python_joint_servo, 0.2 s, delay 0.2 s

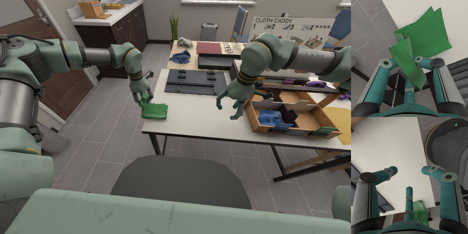R joints 103 43 -98 111 -115 106 85, 462 -199 140, 0 0 -100, -63 77 0, 59, tips 0 -38 147, 33 19 147, -32 18 147. L joints 103 36 -114 91 -103 86 -63, 541 211 76, 0 -3 -100, 1 -100 3, 0, tips 0 11 144, 5 -2 142, -5 -3 143. Torso joints 353. Base. Head 5 52. Camera 101 6 530, 61 5 -79, 9 -100 0
right.servo_j([1.795, 0.748, -1.709, 1.941, -2.005, 1.848, 1.476])
right.gripper.move(0.059)
right.move_thumb(0.000, -0.038, 0.147)
right.move_index(0.033, 0.019, 0.147)
right.move_middle(-0.032, 0.018, 0.147)
left.servo_j([1.802, 0.631, -1.988, 1.595, -1.805, 1.505, -1.105])
left.gripper.move(0.000)
left.move_thumb(0.000, 0.011, 0.144)
left.move_index(0.005, -0.002, 0.142)
left.move_middle(-0.005, -0.003, 0.143)
torso.move(0.353)
base.move(0.000, 0.000, 0.000)
head.move(0.086, 0.908)

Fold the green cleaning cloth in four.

right.gripper.move(0.060)
right.move_index(0.032, 0.019, 0.147)
right.move_middle(-0.033, 0.018, 0.147)
left.servo_j([1.820, 0.453, -2.069, 1.559, -1.889, 1.596, -0.994])
left.gripper.move(0.006)
left.move_thumb(0.000, -0.005, 0.135)
left.move_index(-0.012, 0.007, 0.130)
left.move_middle(0.012, 0.007, 0.129)
